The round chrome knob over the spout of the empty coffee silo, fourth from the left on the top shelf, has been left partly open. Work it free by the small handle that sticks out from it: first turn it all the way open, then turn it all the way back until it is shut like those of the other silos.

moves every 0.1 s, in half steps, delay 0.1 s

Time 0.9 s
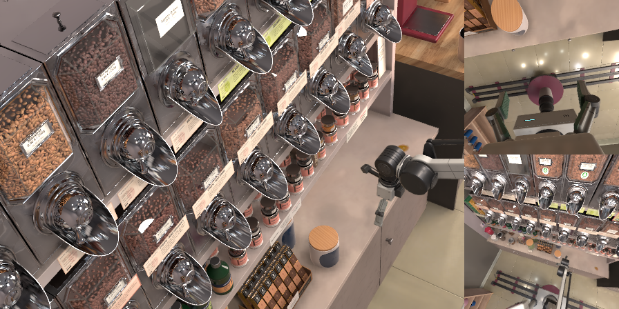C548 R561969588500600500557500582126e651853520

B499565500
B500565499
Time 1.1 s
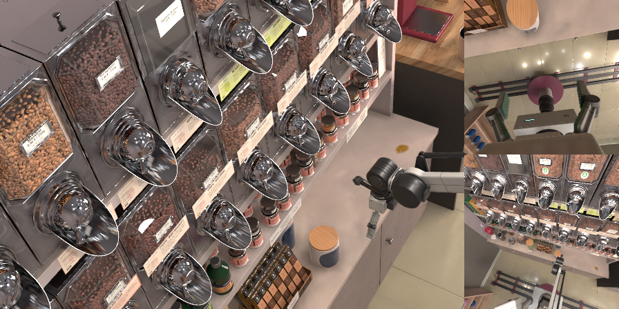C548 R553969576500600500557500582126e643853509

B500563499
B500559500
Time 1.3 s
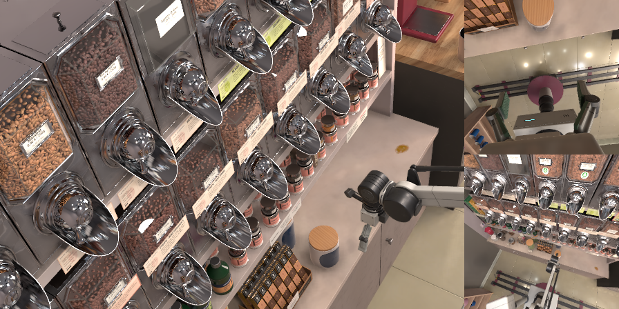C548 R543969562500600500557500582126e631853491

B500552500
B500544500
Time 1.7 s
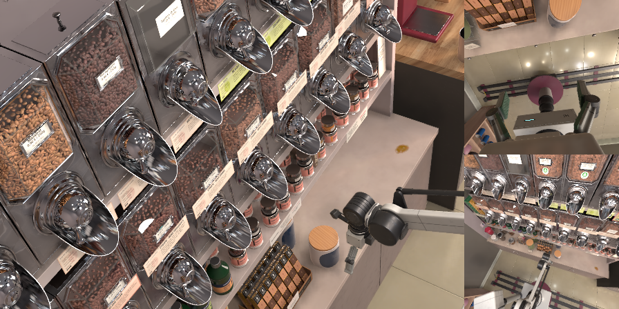C548 R533969546500600500557500582126e622853478

B500512500
hold
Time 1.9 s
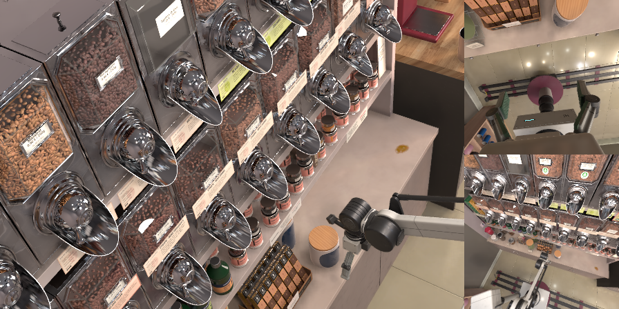C548 R530969543500600500557500582126e619853473

hold
hold
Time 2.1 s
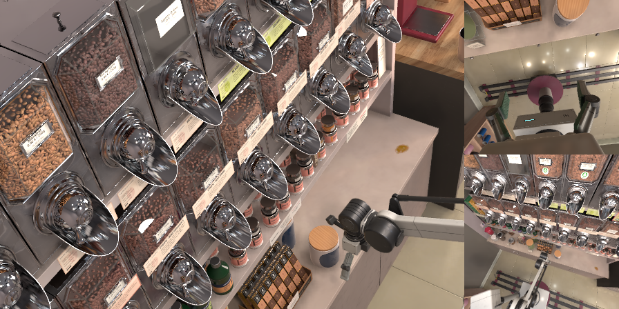C548 R530969543500600500557500582126e618853472

hold
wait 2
R500492500e500492500
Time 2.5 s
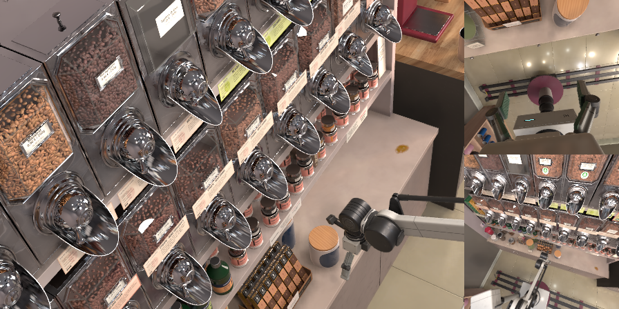C548 R530969543500600500557500582126e618853472

R500480500e500480500
R500466500e500464500
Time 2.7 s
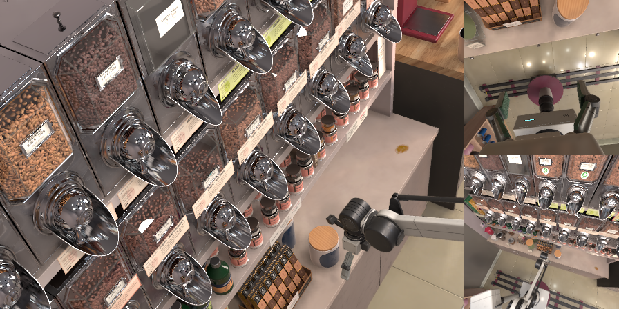C548 R530968543500600500557500582126e618852472

R500452500e500452500
R500438500e504446496
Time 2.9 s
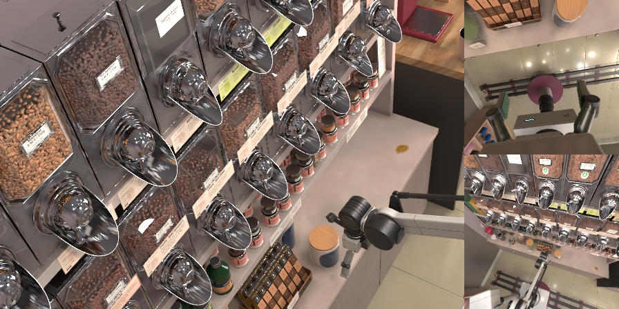C548 R530964543500600500557500582126e618848472

R500432500e506444496
R500434500e504444496
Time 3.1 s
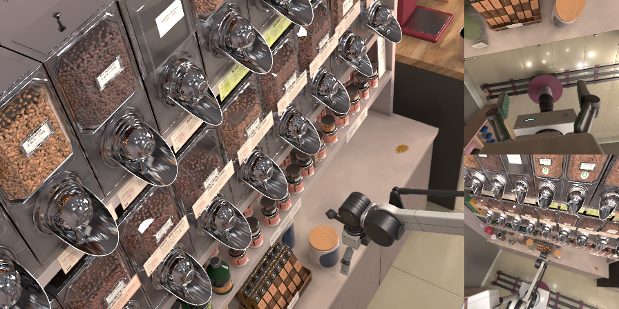C548 R530960543500600500557500582126e619846472

R500440500e502444498
R500444500e500444500
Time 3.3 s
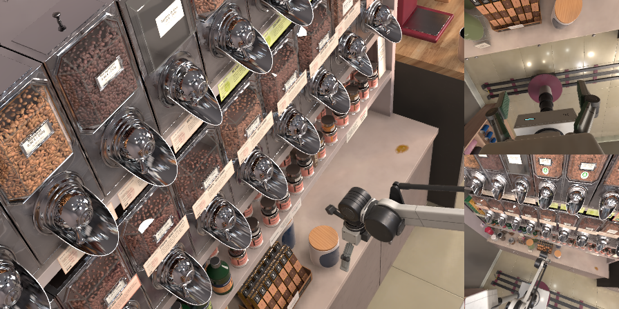C548 R530955543500600500557500582126e619842472

R500444500e500444500
R500446500e500444500
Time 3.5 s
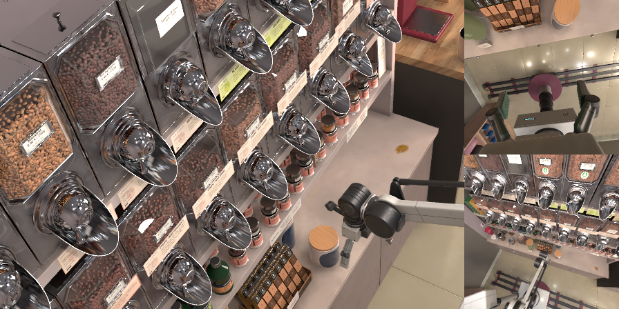C548 R530950543500600500557500582126e619837472

R500446500e500444500
R500444500e500444500
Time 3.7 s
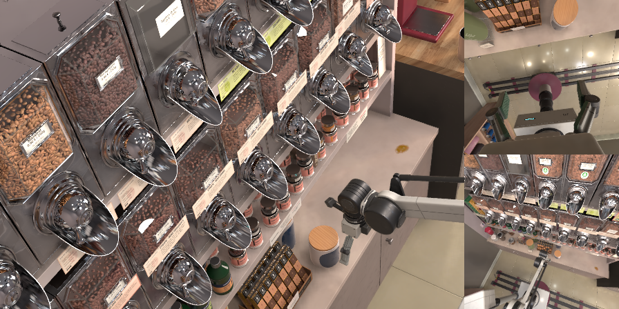C548 R530946543500600500557500582126e619833472

R500446500e500444500
R500446500e500444500
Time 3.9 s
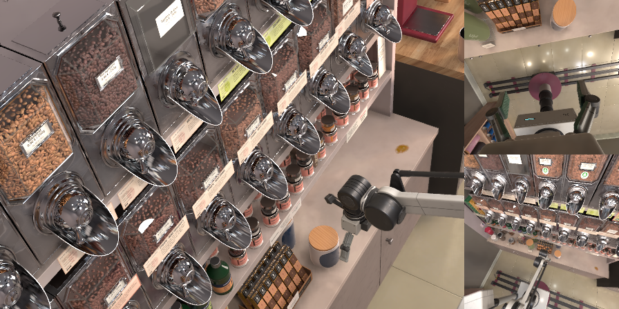C548 R530941543500600500557500582126e619828472

R500446500e500444500
R500444500e500444500
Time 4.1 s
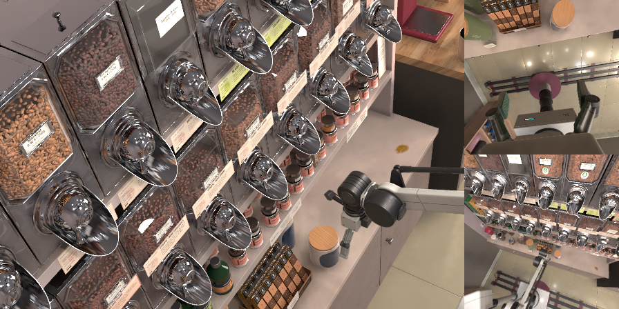C548 R530937543500600500557500582126e619824472

R500448500e498444502
R500458500e494444504
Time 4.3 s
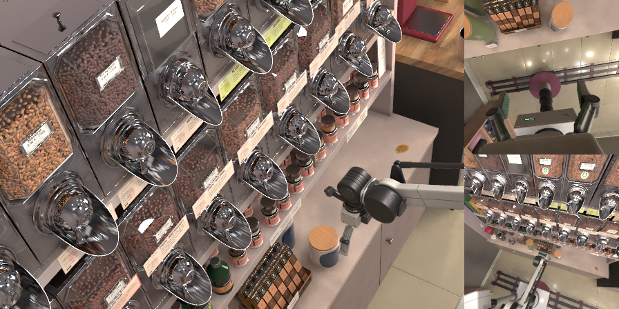C548 R530931543500600500557500582126e619817472

R500472500e494458504
hold
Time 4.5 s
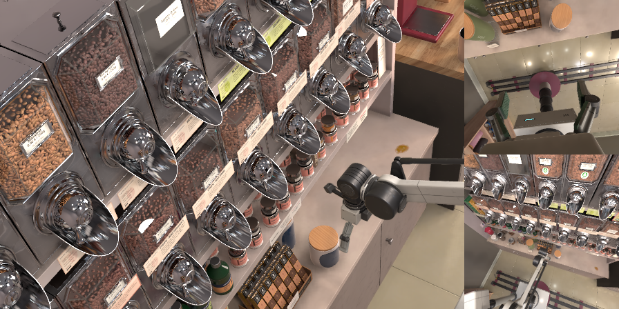C548 R530929543500600500557500582126e619815472

hold
hold
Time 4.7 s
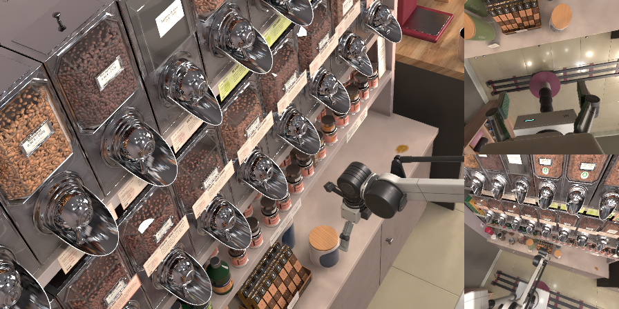C548 R530928543500600500557500582126e618812472

hold
R494484496502496502500
R488466492506492506500
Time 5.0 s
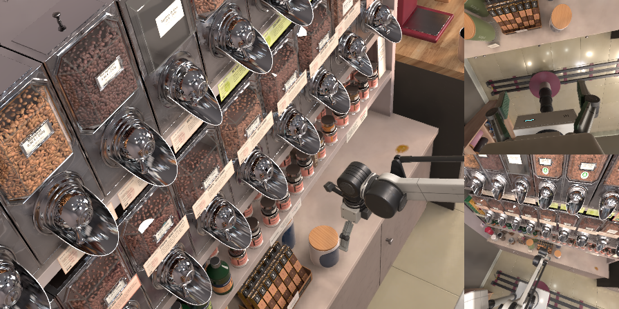C548 R530928543500600500557500582126e618812472

R475430483511484514500
R463400477515476521500
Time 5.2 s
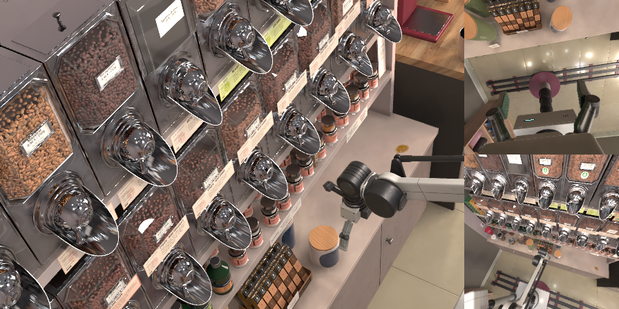C548 R529926542499600501555500583126e620812471

R453378470519470525500
R449370468523468525485
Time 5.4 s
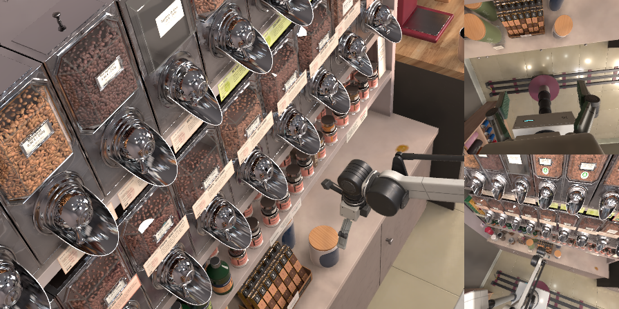C548 R526917540492600506549499587126e628812465

R447366468525466527500
R449364468527466525472
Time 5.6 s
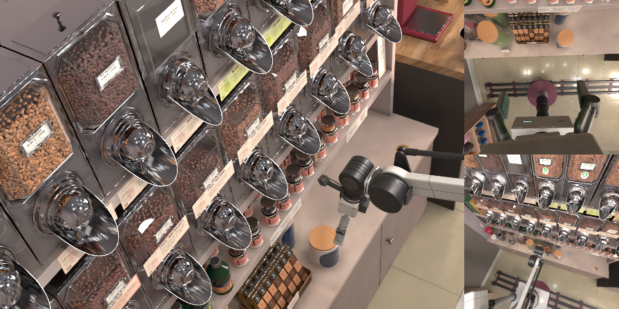C548 R522909538487599510543497590124e632813463

R449362468527466525500
R447362468529468525481
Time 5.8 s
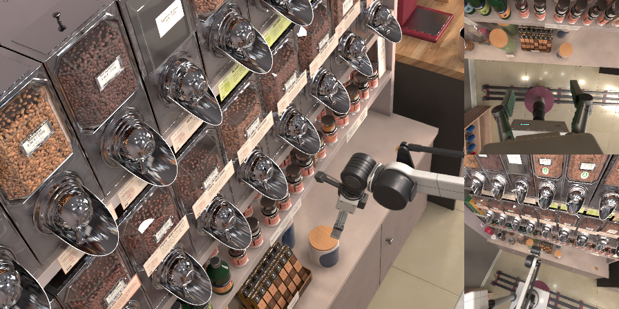C548 R518898536479597515534493594101e638814460

R445362468529468523500
R445364468531468523477
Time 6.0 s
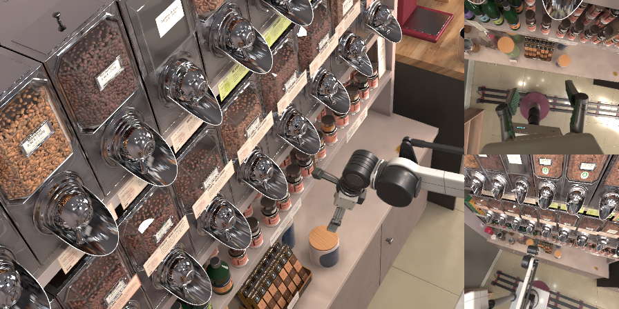C548 R514887533471594520527488596090e643816459

R445364468533470521500
R447362468535470521476
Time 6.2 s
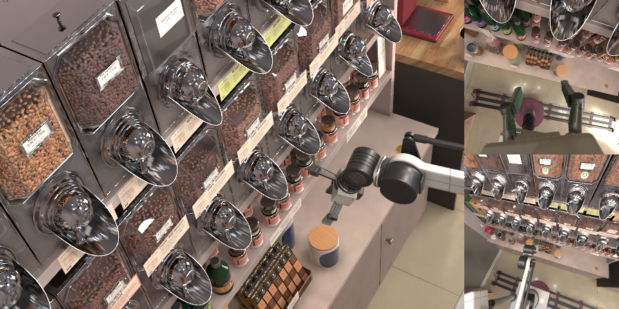C548 R510876531464590525519481596076e647817459

R447362468535472521500
R445362470535472519477
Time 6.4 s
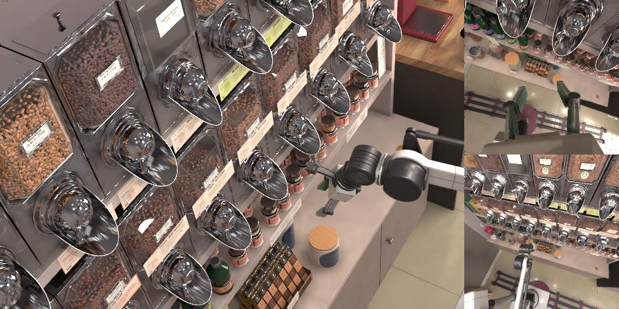C548 R505862527455584531511471595055e651818460

R443362470537472519500
R443362470539474519500
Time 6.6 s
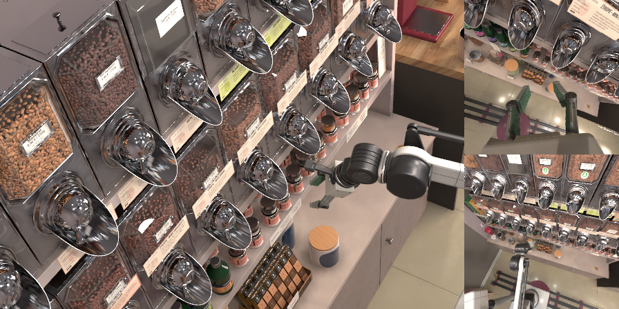C548 R501854526450580534507464593046e652818461

R443362470539476517500
R443362470541476517500
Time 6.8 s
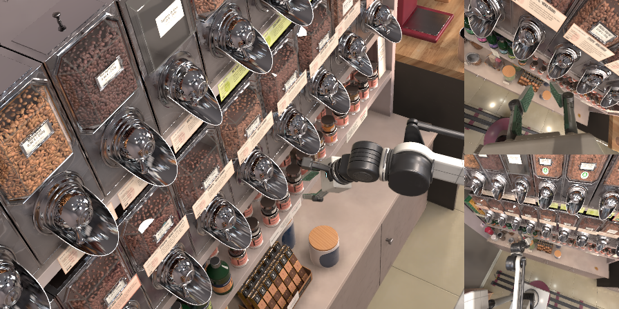C548 R497843523444574538502455589037e652818463

R441362470541478515500
R441362470543478516500
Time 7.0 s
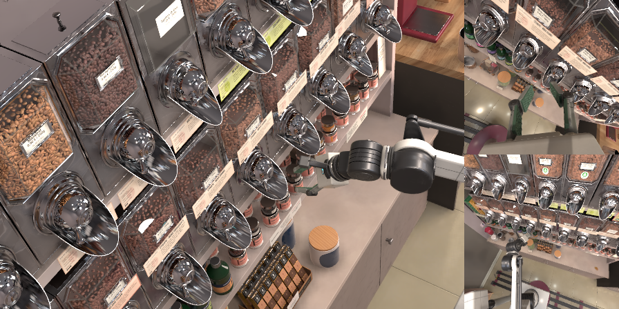C548 R491829520437565543498443582037e651817466

R443360470543480516500
R441362472545480516500
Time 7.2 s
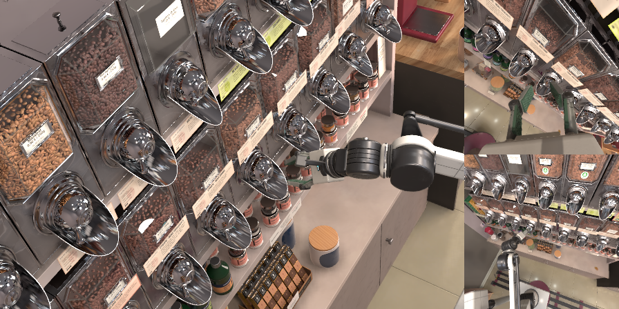C548 R488821518434559546496436577037e650817467

R441362472545482516500
R439362472546484514500
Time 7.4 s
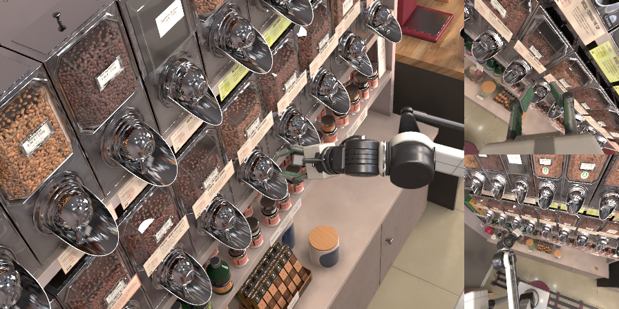C548 R483810516429551549494427568037e647816469

R439360472546486514500
R437362474548488514500
